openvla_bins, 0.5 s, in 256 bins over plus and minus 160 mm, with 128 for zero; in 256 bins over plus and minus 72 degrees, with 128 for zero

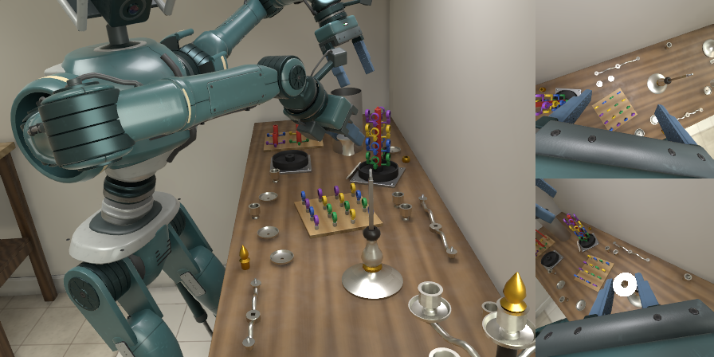R 141 -76 888, 59 35 73, 69 24 -68, 36. L 195 -230 1098, 43 89 14, -58 39 -71, 110. Base. Camera 1439, -10 -91 -41

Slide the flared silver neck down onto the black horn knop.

128 128 128 128 128 128 0 128 128 128 128 128 128 255 130 123 127
